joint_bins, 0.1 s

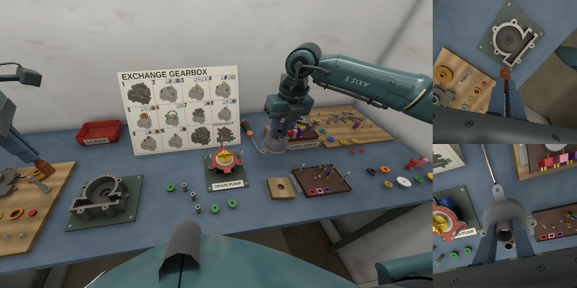R joints 88 53 -82 100 -90 96 47, 469 -258 1017, -1 1 -100, 0 -100 -1, 25. L joints 107 71 -89 113 -78 103 -22, 391 328 1101, 1 0 -100, -91 -42 -1, 5. Torso joints 425. Base. Head -9 45. Camera 110 -12 1355, 70 -11 -70, -15 -99 0

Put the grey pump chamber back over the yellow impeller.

134 117 126 126 132 129 138 0 128 128 128 128 128 128 128 0 127 128 128 128 128 128
